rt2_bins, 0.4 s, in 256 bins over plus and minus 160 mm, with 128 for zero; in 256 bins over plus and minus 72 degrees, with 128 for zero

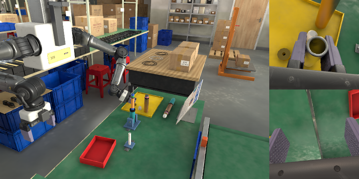R 478 -543 1034, 0 0 -100, 0 100 0, 94. L 562 188 813, 88 22 -42, 24 -97 0, 26. Base. Camera 1030 -935 1496, -34 83 -44, 92 40 3

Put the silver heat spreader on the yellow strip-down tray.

0 128 128 128 128 128 128 0 128 128 128 128 128 128 143 128 128 128
